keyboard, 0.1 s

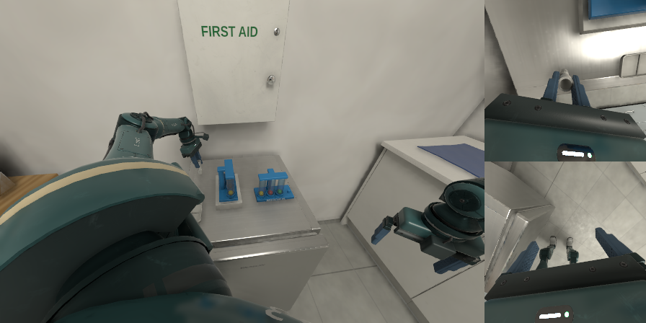R 395 406 191, 5 100 6, 84 -1 -55, 110. L -220 482 655, 21 98 -4, -22 1 -98, 24. Base. Head 51 36. Camera 1411, 0 58 81, 100 0 0

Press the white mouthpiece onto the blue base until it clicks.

L> a4 r20 s5 i1 e1 x9
